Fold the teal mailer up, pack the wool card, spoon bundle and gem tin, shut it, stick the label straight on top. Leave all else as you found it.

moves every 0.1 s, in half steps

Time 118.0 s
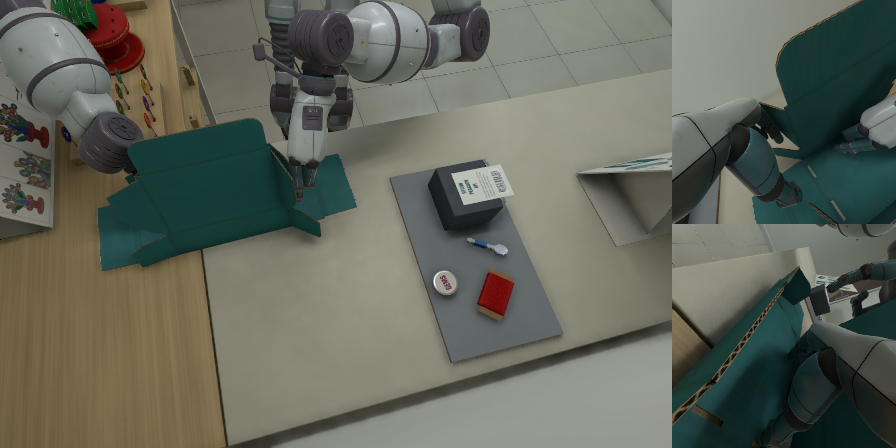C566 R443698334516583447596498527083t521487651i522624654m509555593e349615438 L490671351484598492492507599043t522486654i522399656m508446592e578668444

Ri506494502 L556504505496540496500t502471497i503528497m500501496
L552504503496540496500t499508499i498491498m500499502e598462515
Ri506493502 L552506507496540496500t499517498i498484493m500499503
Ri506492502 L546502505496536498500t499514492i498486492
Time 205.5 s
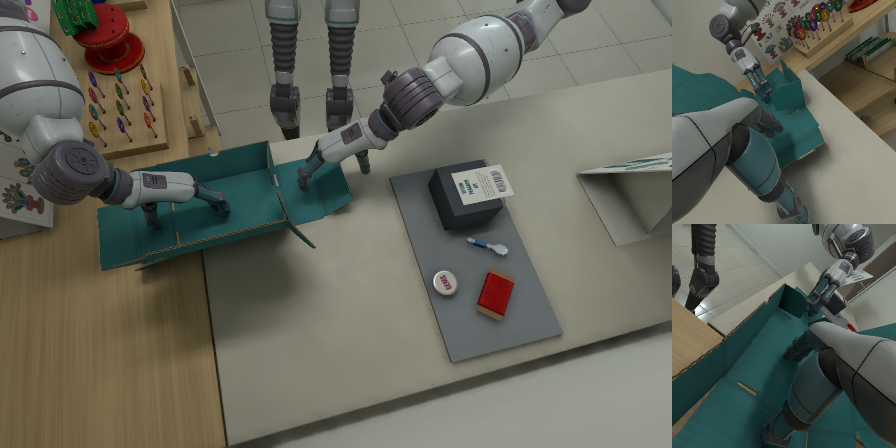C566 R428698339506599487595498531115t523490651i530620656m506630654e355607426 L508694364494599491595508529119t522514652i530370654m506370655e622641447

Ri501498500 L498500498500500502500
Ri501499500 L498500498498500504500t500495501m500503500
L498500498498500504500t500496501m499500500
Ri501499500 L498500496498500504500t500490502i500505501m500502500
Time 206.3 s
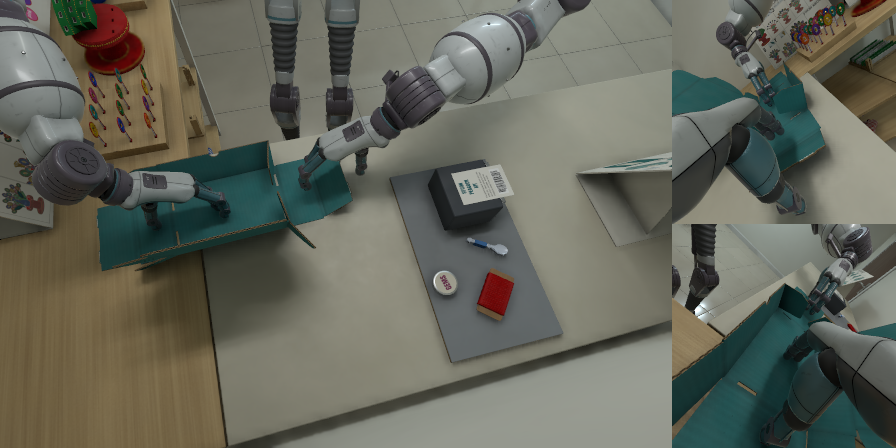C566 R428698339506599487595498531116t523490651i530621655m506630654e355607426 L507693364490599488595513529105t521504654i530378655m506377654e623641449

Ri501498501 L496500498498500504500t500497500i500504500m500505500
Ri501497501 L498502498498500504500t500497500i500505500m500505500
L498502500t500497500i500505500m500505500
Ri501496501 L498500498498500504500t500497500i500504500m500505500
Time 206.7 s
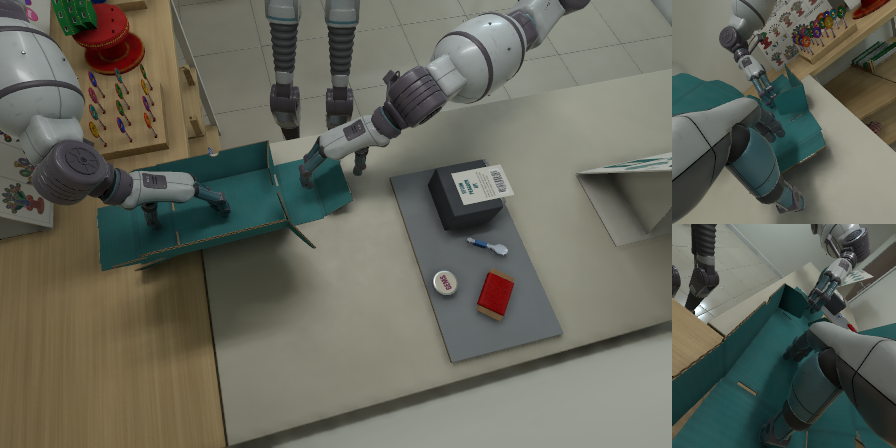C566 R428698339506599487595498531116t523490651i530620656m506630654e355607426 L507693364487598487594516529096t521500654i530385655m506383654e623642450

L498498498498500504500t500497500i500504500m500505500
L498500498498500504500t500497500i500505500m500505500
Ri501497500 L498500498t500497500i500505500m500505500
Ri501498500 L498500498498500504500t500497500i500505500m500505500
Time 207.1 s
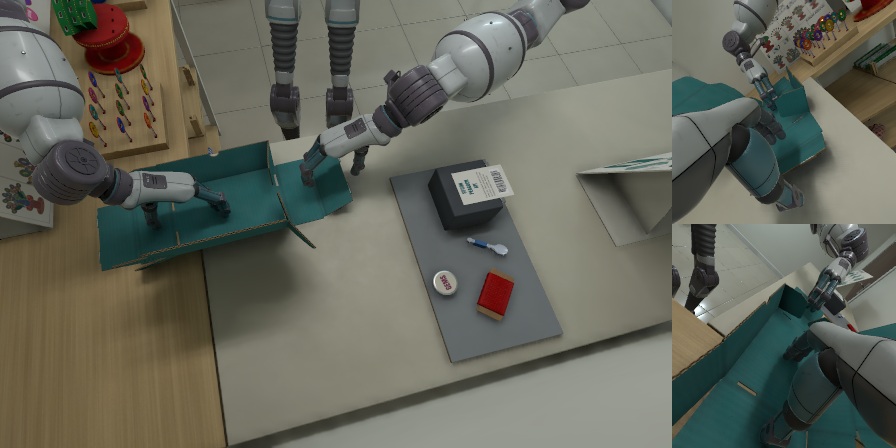C566 R428698339506599487595498531116t523489651i530620656m506630654e355608426 L506692365485598485594519528086t521496654i530390655m506389654e624642451

Ri501497501 L496500496498500504500i500504500m500505500
Ri501498501 L492504496498500506500t500495500i500505500m500505500
L486508494500500506500t500497500m500505500
L484510494500500506500t500495500i500505500m500505500
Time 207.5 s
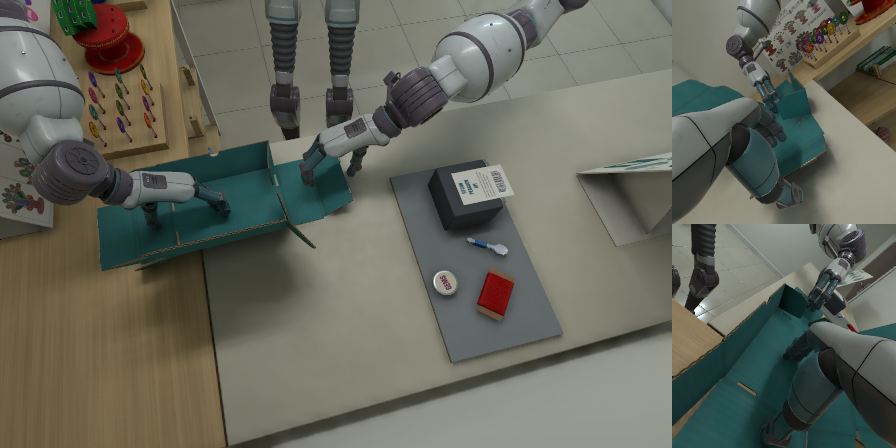C566 R428698339506599487595498531116t523489651i530620656m506630654e355607426 L505692364482597484593522528076t521492654i529395655m506395654e624643452

L484508492498500506500m500504500
Ri501499500 L486508494498500506500t500495500i500505500m500505500
L488506494498500506500i500504500
Ri501500500 L492502494t500495500i500505500m500505500
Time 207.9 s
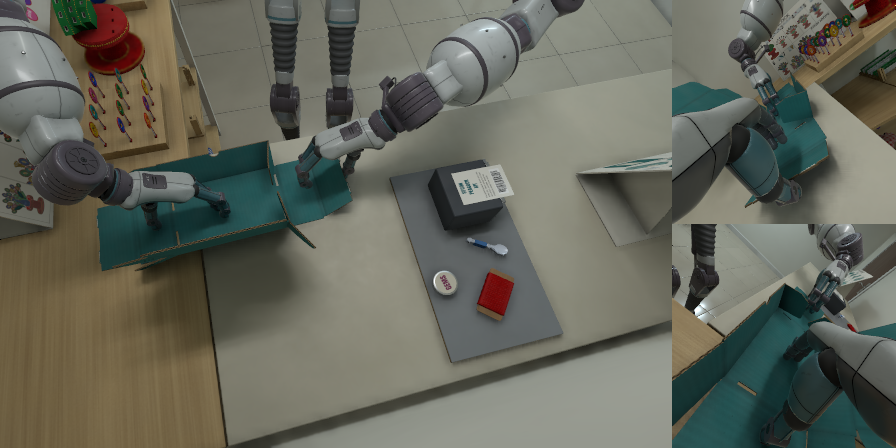C566 R428698339506599487595498531116t523489651i530620656m506630654e355607426 L502693363478596483592527528066t521488654i529401655m506401655e622645452

Ri501499500 L496498496500500504500i500504500m500504500
L498496496t500494500i500505500m500505500
L498496498t500496500i500504500m500504500
Ri501499500 L498496498500500502500t500494500i500505500m500505500
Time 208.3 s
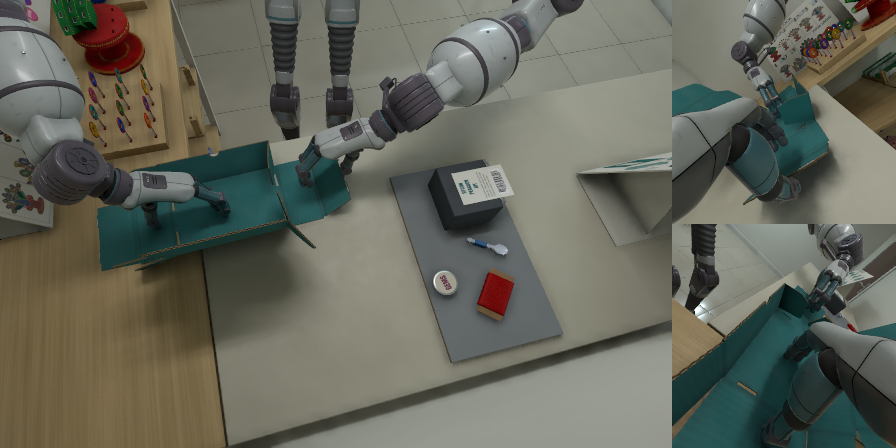C566 R428698339506599487595498531116t523490651i530621656m506630654e355607426 L501692363476595482592528528055t521482654i529406655m506406654e622645453

L500496498
L500496498t500500499i501505500m500505500
Ri501498501 L500496496500500502500t500495499i500503499m500501499
Rt499502500i501497501 L500496496t501485498i500509498m500505499
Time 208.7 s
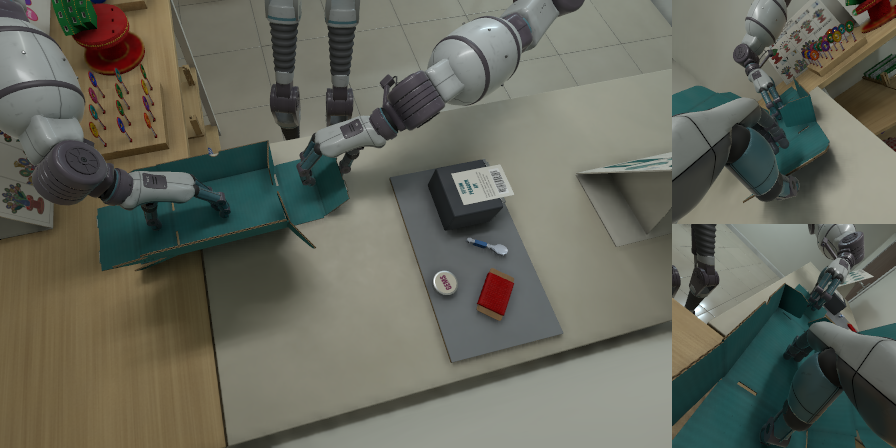C566 R428698339506599487595498531116t523490651i530621655m506630654e355607426 L501691363475595482591530527047t521479653i530412654m506411654e622644453

L500496496t502475496i500514497m500507498
Ri501497501 L498496498t502478495i500513497
L498498498t502481495i500511497m500506498
L498500498498500500500t500494498i500503499m500502499
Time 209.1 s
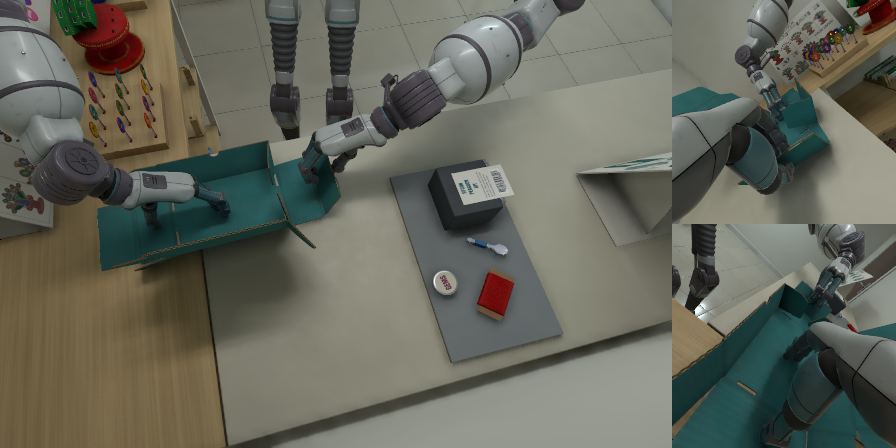C566 R428698339506599487595498531116t523489651i530620656m506630654e355607426 L501690363474595482591530527012t523455649i530426651m506418652e623644453

L498500496498498498500t501494498i500503499m500502499
L498500498t500502501i500498501m500499501
L496498498500500496500t500497499i500501500m500501500
Ri501498500 Lt500502501i500498501m500499501
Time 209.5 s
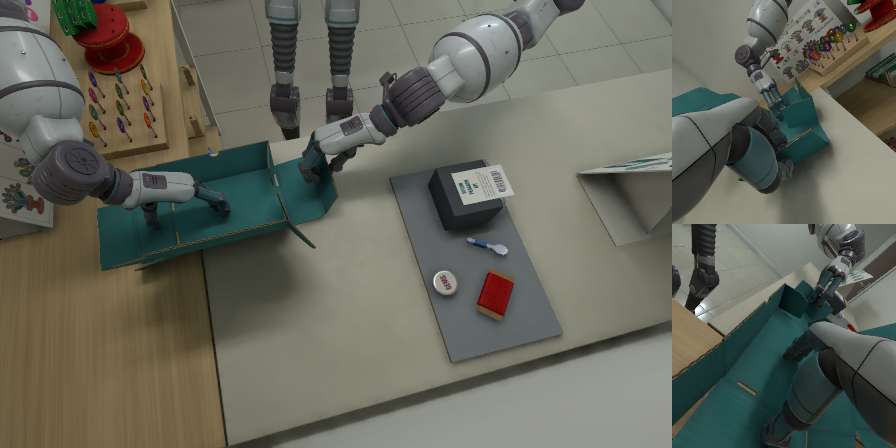C566 R428698339506599487595498531116t523489651i530620656m506630654e355607426 L501689363476595481592529528010t523454649i530427651m506419652e623644453

Ri501499500 L498500496500500496500t501496498i500502499m500501499
L498500498t500501500i500498500m500499500
Ri500497501 L498498498500498498500t500496498i500502499m500501499
L498500498498500498500t500502501i500498501m500499501
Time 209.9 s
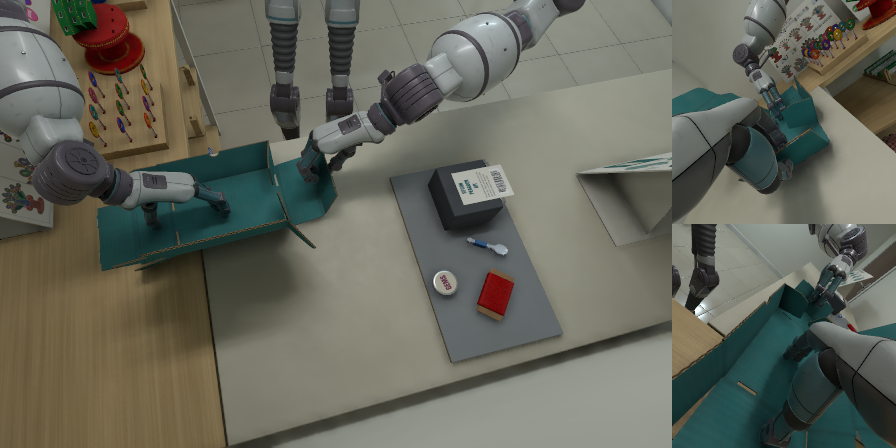C566 R428698339506599487595498531116t523489651i530621656m506630654e355607426 L501688363478595480592527528009t523453648i530427650m506419652e622644452

L498500496498500496500t500496499i500502500m500501500
Ri501499500 L498500496t501495499i500502500
Ri501500499 Lt501485495i500512497m500511498
hold
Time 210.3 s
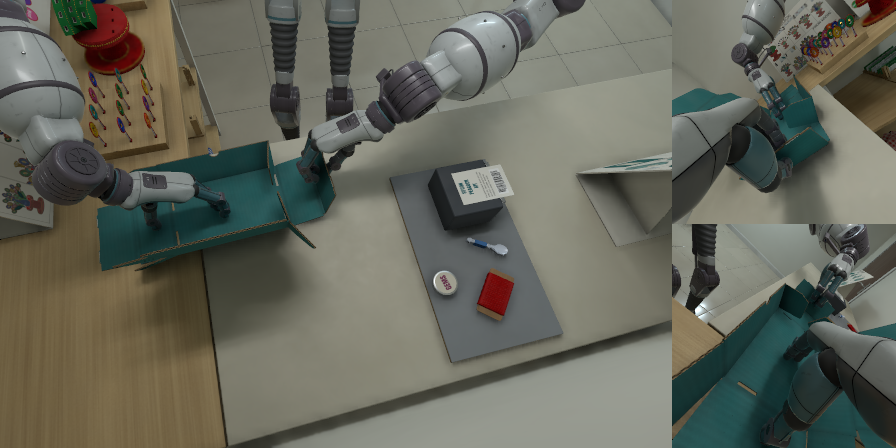C566 R428698339506599487595498532116t523489651i529621656m506630654e355607426 L501688363479596479593526528003t524450648i530430650m506422652e622644452

Ri501498500 Lt501488496i500511497m500509499
Ri501496501 Lt501487496i499512497m500505500
Ri501495502 Lt501486495i499513496m500505500
Ri501494502 Lt501484494i499514495m500505499
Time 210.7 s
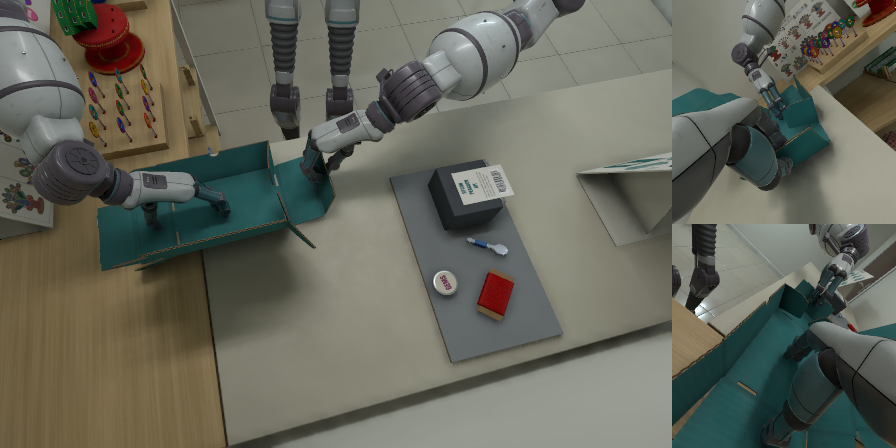C566 R428698339506599487595498531116t523489651i530621655m506630654e355607426 L501688363479596479592526528000t523450649i529432652m506430652e622644452

Ri501494502 Lt502482494i500515495m500506499
Ri501496501 Lt502481493
Ri501497500 Li500516494m500506498
Ri501498500 Lt502479491i499517493m501508497
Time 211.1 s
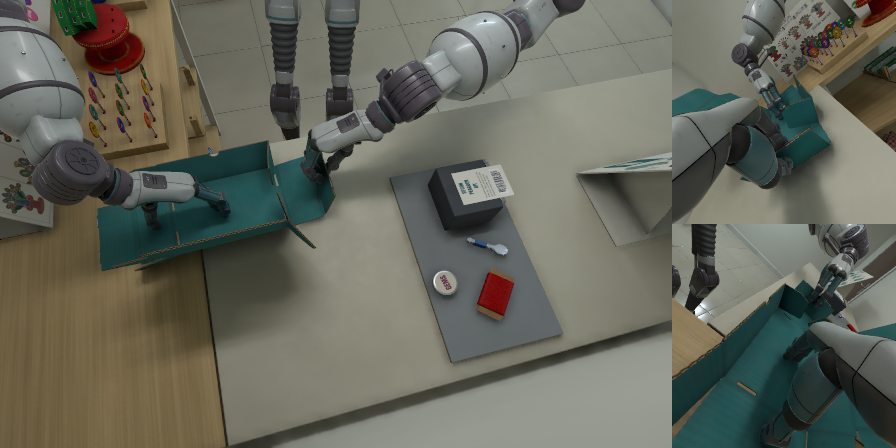C566 R428698339506599487595498531116t523489651i530620656m506630654e355608426 L501688363479596479592526528000t523450650i530432653m506431653e622644452

hold
hold
hold
hold
Ri501497501
Ri501496501
hold
hold
hold
hold
hold
hold
hold
Ri501496501
hold
hold
Ri501495501
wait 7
Ri501496501
hold
hold
Ri501497500
